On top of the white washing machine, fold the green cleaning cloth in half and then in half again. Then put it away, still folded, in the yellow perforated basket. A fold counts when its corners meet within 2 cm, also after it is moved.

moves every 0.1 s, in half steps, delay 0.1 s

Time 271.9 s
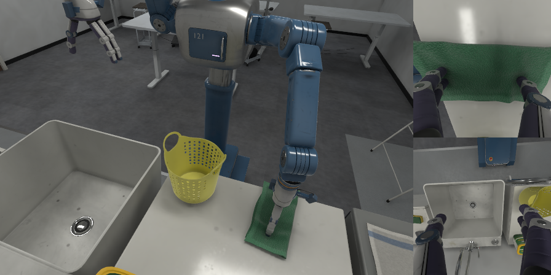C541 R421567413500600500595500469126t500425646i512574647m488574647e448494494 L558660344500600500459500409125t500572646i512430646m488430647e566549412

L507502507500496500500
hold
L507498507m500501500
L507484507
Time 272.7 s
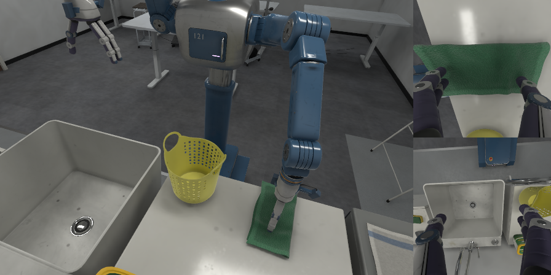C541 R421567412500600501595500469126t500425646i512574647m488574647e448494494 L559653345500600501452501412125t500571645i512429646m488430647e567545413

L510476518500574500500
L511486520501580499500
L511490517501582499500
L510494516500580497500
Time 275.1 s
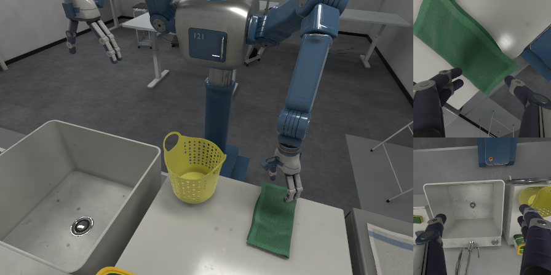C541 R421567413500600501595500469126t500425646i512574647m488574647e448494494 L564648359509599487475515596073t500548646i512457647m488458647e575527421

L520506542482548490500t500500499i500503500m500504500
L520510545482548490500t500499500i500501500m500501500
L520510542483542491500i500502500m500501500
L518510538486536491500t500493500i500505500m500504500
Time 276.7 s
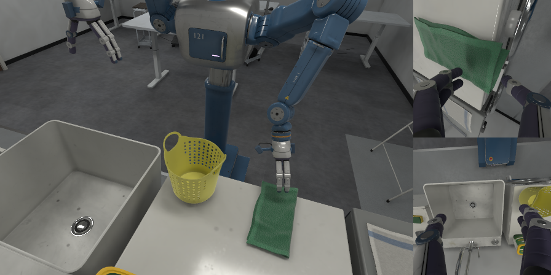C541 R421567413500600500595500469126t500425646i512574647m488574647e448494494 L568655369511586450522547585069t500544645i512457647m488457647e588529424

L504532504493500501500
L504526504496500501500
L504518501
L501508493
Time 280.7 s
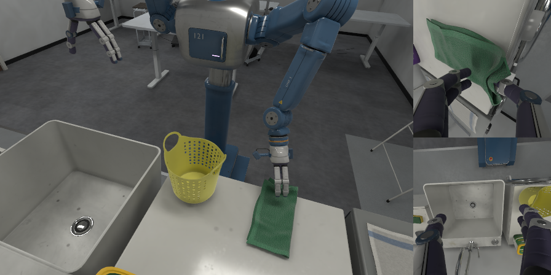C541 R421567413500600500595500469126t500425646i512574647m488574647e448494494 L565654362511583445521552583038t500528646i512473647m488473647e581530421

L506500508t500495500i500505500m500506500
L506500508t500495500i500505500m500506500
L506500508t500495500i500505500m500506500
L506502508t500495500i500505500m500506500
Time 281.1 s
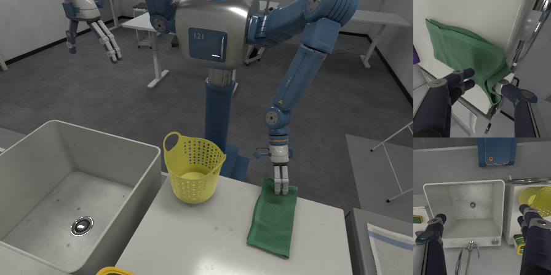C541 R421567413500600500595500469126t500425646i512574647m488574647e448494494 L566655363511583445521552583024t500521646i512479647m488480647e582530421

L507502510t500495500i500505500m500506500
Lt500495500i500505500m500506500
L507498507t500495500i500505500m500506500
L507498507t500495500i500505500m500506500
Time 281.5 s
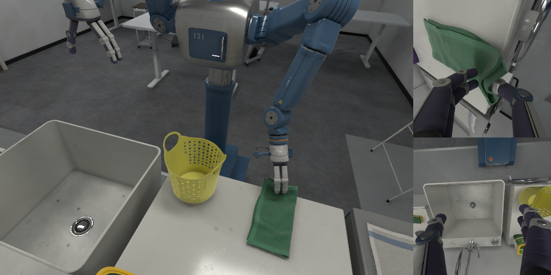C541 R421567413500600500595500469126t500425646i512574647m488574647e448494494 L566655364511583445521552583012t500515646i512485647m488487647e582530421

L506500508t500495500i500506500m500506500
L506500508t500495500i500506500m500506500
L506500508t500495500i500506500m500506500
Lt500494499i500506499m500507499
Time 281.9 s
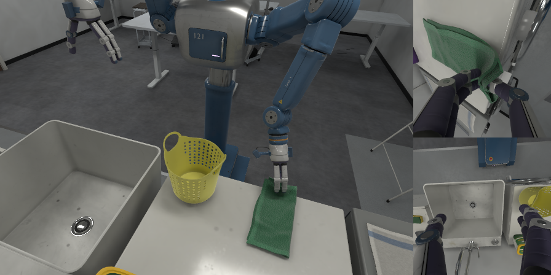C541 R421567413500600500595500469126t500425646i512574647m488574647e448494494 L566655365511583445521552583003t500511646i512490647m488492648e583530421

L504498504t500497499i500507499m500508498
Li500507499m500505498
Li500508499m500504498
Lt500491497i500505498m500507497
Lt500487495i500507496m500510496
L506498506t500484493i500510494m500513494
L511494514501500499500
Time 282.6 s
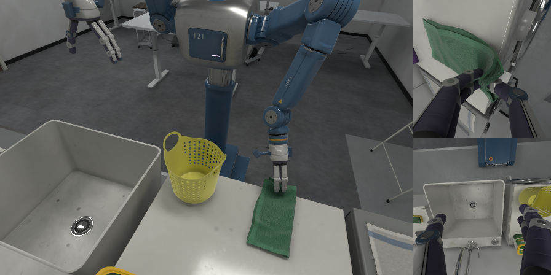C541 R421567413500600500595500469126t500425646i512574647m488574647e448494494 L566655365511583445521552583000t500511647i512494648m488494648e583530421

L514490525504500499500
L520484537507498499500
L525480545510498496500
L527476550511500494500
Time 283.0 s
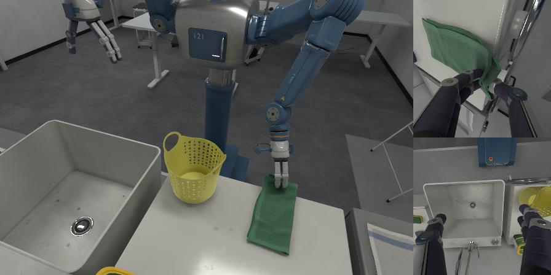C541 R421567412500600501595500469126t500425646i512574647m488574647e448494494 L567654368511584447522551584000t500511647i512494647m488494648e588529423

L527474547514500494500
L518468524521498493500
L507462499525498492500
L494464475528498492500
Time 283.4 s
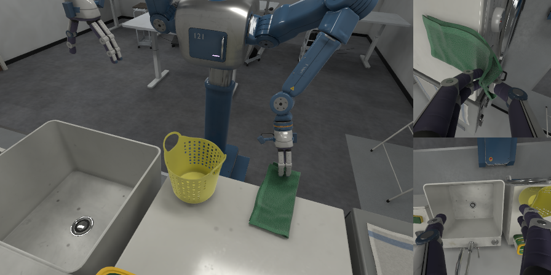C541 R421567413500600500595500469126t500425646i512574647m488574647e448494494 L572649377514589457523540589000t500511647i512494647m488494648e597526430

L486476460527498493500
L480486452525500494500
L482494450521500496500
L482500453518500496500
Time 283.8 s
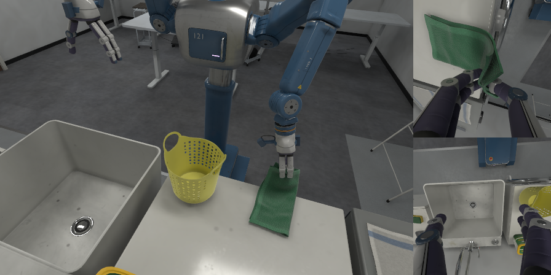C541 R421567413500600500595500469126t500425646i512574647m488574647e448494494 L568643368519595474524521595000t500511647i512494647m488495648e582520428

L483504455518500496500
L482506456518500496500
L480508458517500497500
L483510463513500499500
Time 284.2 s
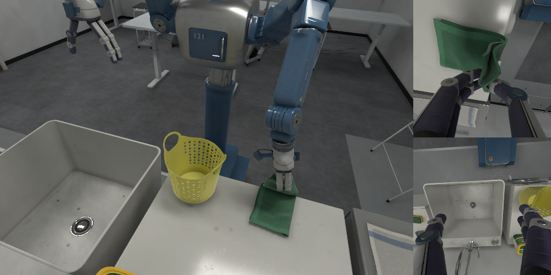C541 R421567413500600500595500469126t500425646i512574647m488574647e448494494 L564644357522597487525507597000t500511647i512494647m488495648e568526421

L489510469510500499500
L494508477508498497500
L496506484
L500502494501500499500
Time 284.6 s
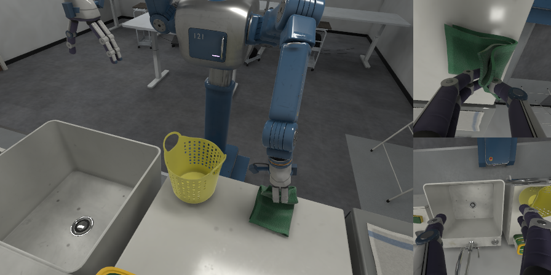C541 R421567412500600500595500469126t500425646i512574647m488574647e448494494 L560646349524597496525498597000t500511647i512495647m488495647e561535417

hold
hold
hold
hold
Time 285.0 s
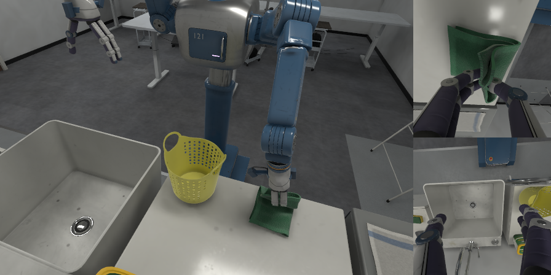C541 R421567413500600500595500469126t500425646i512574647m488574647e448494494 L560647348524597496525497597000t500511647i512495647m488495647e560537416

L504496504
L503496503
L500496503
hold
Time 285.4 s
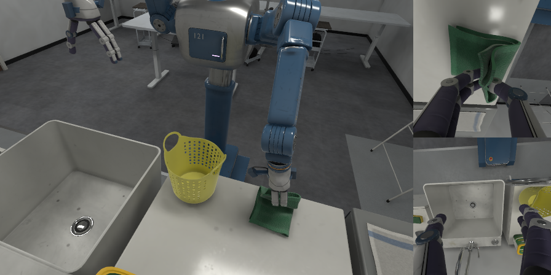C541 R421567413500600500595500469126t500425646i512574647m488574647e448494494 L560647347524597496525498597000t500511647i512495647m488495647e560537416

hold
hold
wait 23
L499498499501500499500
L493498493501502499500
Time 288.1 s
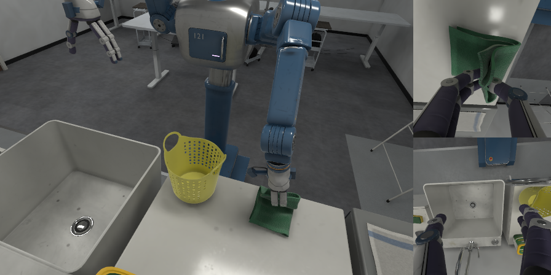C541 R421567413500600500595500469126t500425646i512574647m488574647e448494494 L559647347524597496525497597000t500511647i512495647m488495647e559537416

L486500489501504499500
L484502487503504500500
L486506486503504500500
L489510491503504500500
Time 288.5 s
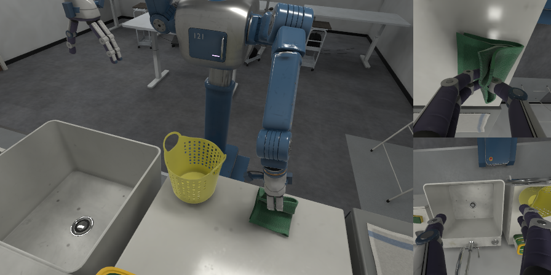C541 R421567413500600500595500469126t500425646i512574647m488574647e448494494 L556648344524597498528495596000t500511647i512495647m488495647e556541415

L493512496503502497500
L496510499503502497500
L499506504
hold
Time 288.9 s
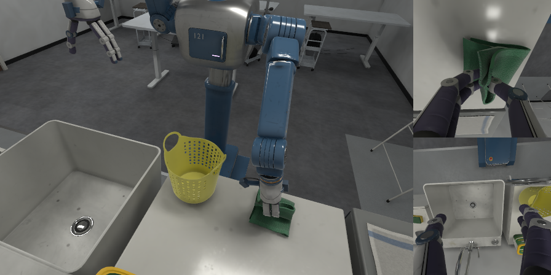C541 R421567412500600500595500469126t500425646i512574647m488574647e448494494 L553650341525597499530493595000t500511647i512495647m488495647e554548413

hold
hold
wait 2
L506504517
L507506518
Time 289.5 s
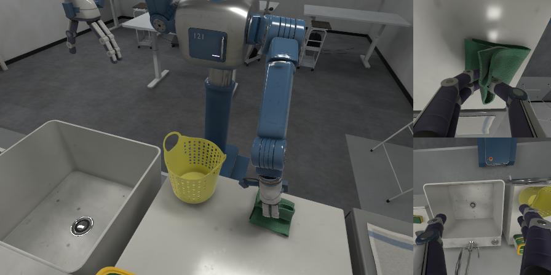C541 R421567413500600500595500469126t500425646i512574647m488574647e448494494 L553650340525597498530494595000t500511647i512495647m488495647e553548413

hold
hold
hold
L503508514
L501516513504500499500
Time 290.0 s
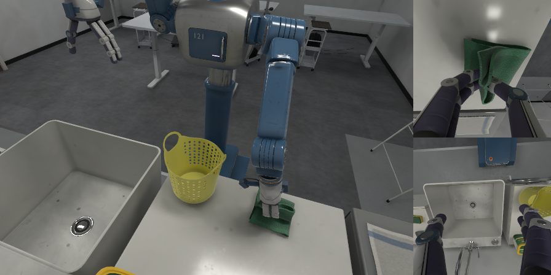C541 R421567413500600500595500469126t500425646i512574647m488574647e448494494 L553650340525597498530494595000t500511647i512495647m488495647e554548413

L500520514
L501522516504500499500
L501522518
L503520520504500499500
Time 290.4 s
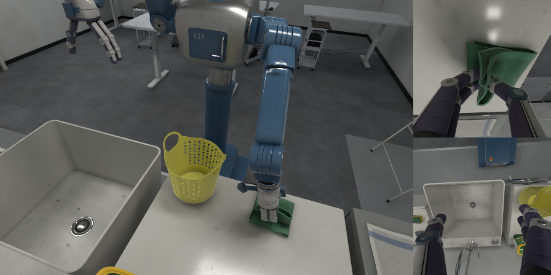C541 R421567412500600500595500469126t500425646i512574647m488574647e448494494 L552653339525597499530493595000t500511647i512495647m488495647e552552412

L504516524
L507512527
hold
hold
L507510527i500509496m500511495
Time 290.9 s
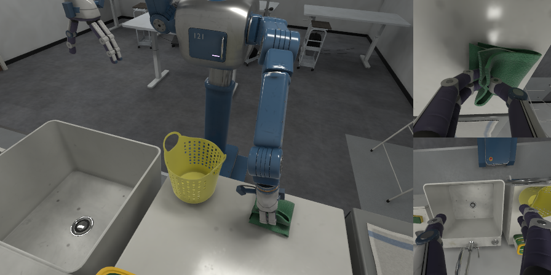C541 R421567413500600500595500469126t500425646i512574647m488574647e448494494 L552655338525597499530494595000t500511647i512495647m488495647e552555412

L506510525504500499500t500494496i500501498m500503498
L506510525503500500500t500509499i500486500m500486500
L507510527t500520499i500476500m500475499
L507510527503500500500t500522499i500475500m500474499
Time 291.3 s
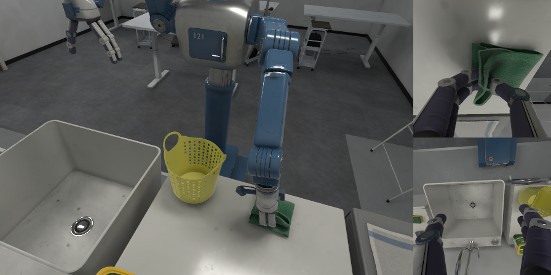C541 R421567412500600500595500469126t500425646i512574647m488574647e448494494 L551654337525597497530495595009t500515646i512488647m488489647e552555412

L506510525t500514500i500485500m500484500
L506510525503500500500m500493500
L506510525t500501500
L506510525501500499500
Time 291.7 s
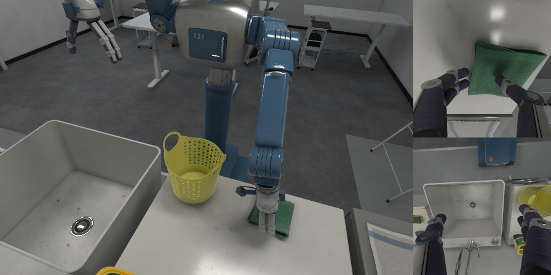C541 R421567413500600500595500469126t500425646i512574647m488574647e448494494 L551654336524597496530497595046t500532646i512469647m488469647e552555412

L506510525
L506510525
L506508525503498500500
L507500527501498501500
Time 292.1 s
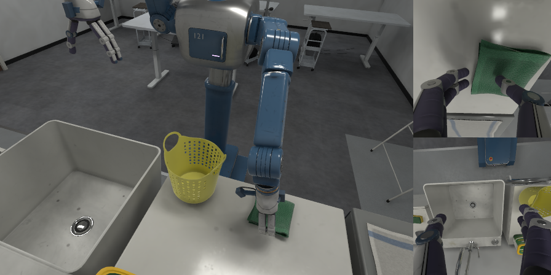C541 R421567413500600500595500469126t500425646i512574647m488574647e448494494 L550654334524597494530499595046t500532645i512469647m488469647e552555412

L508488528501500504500
L511482528503502506500
L511478528503502508500
L513478530503500508500
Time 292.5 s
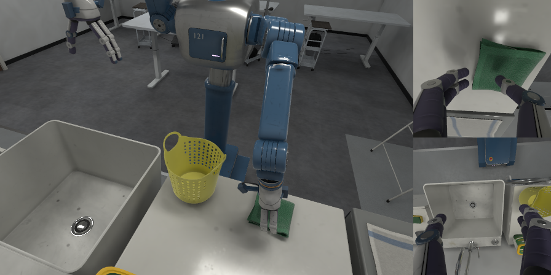C541 R421567412500600500595500469126t500425646i512574647m488574647e448494494 L551650334520598492530502595046t500532645i512469647m488469647e553550412

L516480530504500507500
L516484530503502506500
L513488527503502506500
L510494521
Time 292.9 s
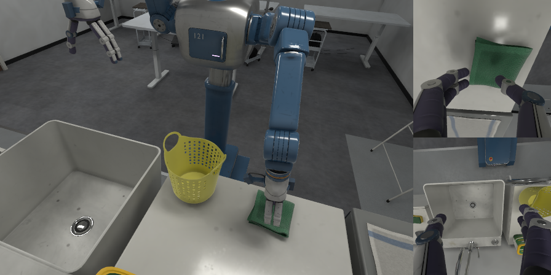C541 R421567412500600501595500469126t500425646i512574647m488574647e448494494 L552645338513599492532503595046t500532645i512469647m488469647e558543414

hold
hold
hold
hold
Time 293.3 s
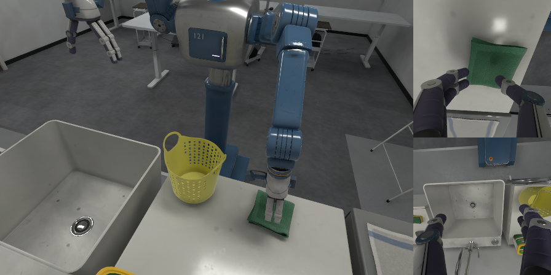C541 R421567413500600500595500469126t500425646i512574647m488574647e448494494 L553645339512599493531503595046t500532645i512469647m488469647e559541414

hold
hold
L504494504
hold
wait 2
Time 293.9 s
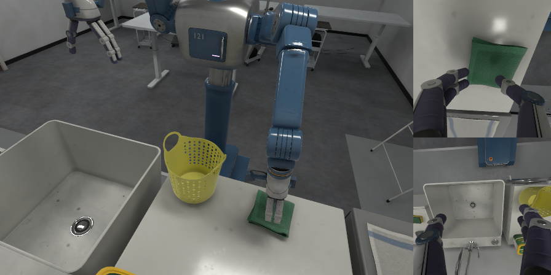C541 R421567413500600500595500469126t500425646i512574647m488574647e448494494 L553645339512599493531502595046t500532645i512469647m488469647e559541414

L507498510500476503500t500502500i500498500m500498500
L511498514500452506500
L513498516501442507500
L513498516501440507500
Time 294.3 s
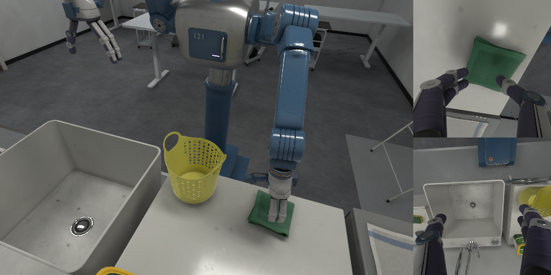C541 R421567413500600500595500469126t500425646i512574647m488574647e448494494 L553645339511599495516503599048t500533645i512468647m488468647e560541414

L513500516503442506500
L513500516500442506500
L513500516500442506500
L511500514499442504500
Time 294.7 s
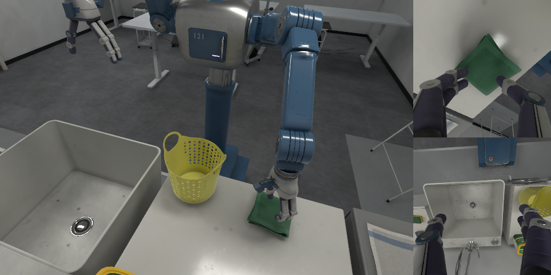C541 R421567412500600500595500469126t500425646i512574647m488574647e448494494 L555645341506600501468501595049t500534645i512467647m488467647e562542414

L511504514499442504500
L511506514497442503500
L511508514497442503500
L511510511497442503500
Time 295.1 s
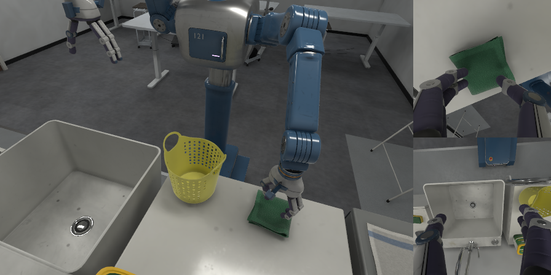C541 R421567413500600500595500469126t500425646i512574647m488574647e448494494 L556647343503600501432501574049t500534645i512467647m488467647e565542414

L511512511499440501500
L511512511499444501500
L507506510499466501500
L506500508
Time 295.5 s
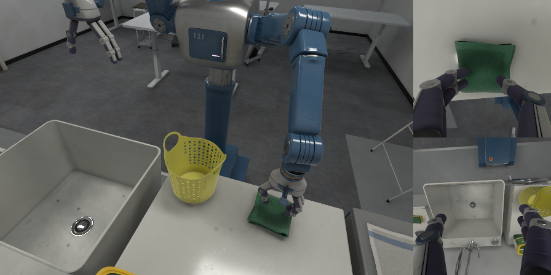C541 R421567412500600500595500469126t500425646i512574647m488574647e448494494 L558650344500600501409500542049t500534645i512467647m488467647e567543414

hold
hold
L506510506
L506524506
L503530506
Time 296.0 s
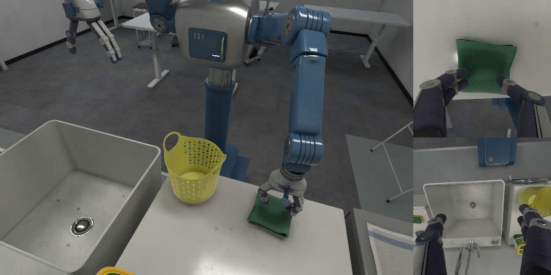C541 R421567413500600500595500469126t500425646i512574647m488574647e448494494 L558651344500600501408499540049t500534645i512467647m488467647e567543413

L503528506
L504524507499498499500
L504518507
L504508507
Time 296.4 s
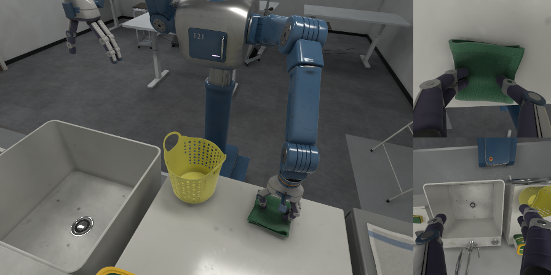C541 R421567412500600500595500469126t500425646i512574647m488574647e448494494 L558657344500600501408500540049t500534645i512467647m488467647e566548412

L504504507
hold
hold
L504502507500518500500
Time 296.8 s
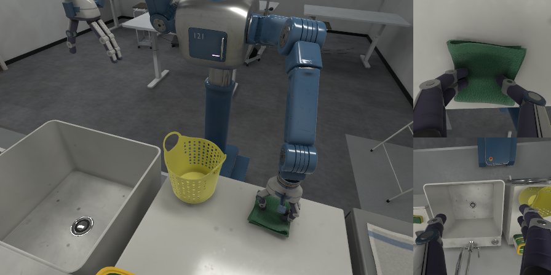C541 R421567413500600500595500469126t500425646i512574647m488574647e448494494 L558658344500600500408500540049t500534645i512467647m488467647e566548412

L504502510500536500500
L504502513500544500500
L504500513500544500500
L504500513501544499500
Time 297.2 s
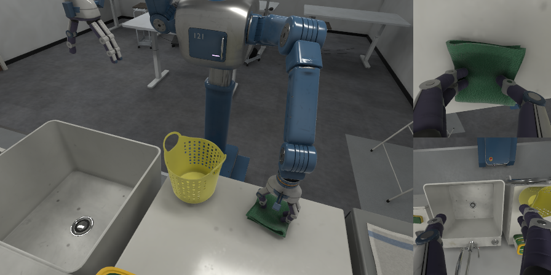C541 R421567413500600500595500469126t500425646i512574647m488574647e448494494 L558658345500600500418500557049t500534645i512467647m488467646e566548412

L503500514501544499500t500502501
L503502517500544500500
L503502517500546500500
L503500520500546500500
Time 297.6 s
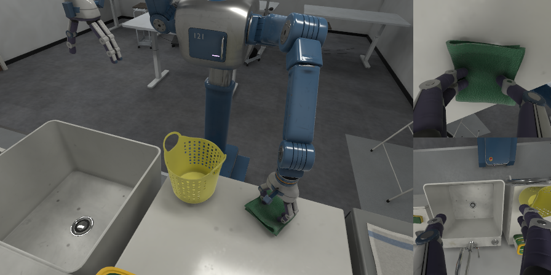C541 R421567413500600500595500469126t500425646i512574647m488574647e448494494 L557658346500600500440500580049t500534646i512467647m488467646e566546413

L503502520501544499500
L504502521501544499500
L503502523503544500500
L503502525501544501500t500502500
